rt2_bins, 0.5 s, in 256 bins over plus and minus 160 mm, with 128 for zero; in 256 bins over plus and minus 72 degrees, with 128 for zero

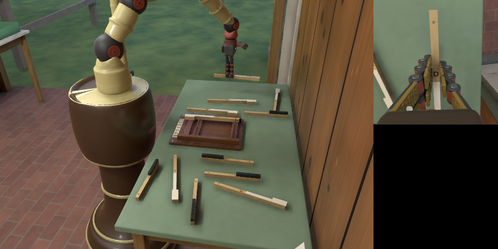R 441 553 920, 1 0 -100, -5 100 0, 12. Base. Camera 832 -1145 1640, -31 80 -52, 94 35 -3

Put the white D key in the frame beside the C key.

0 138 58 135 128 128 64 255 128 128 128
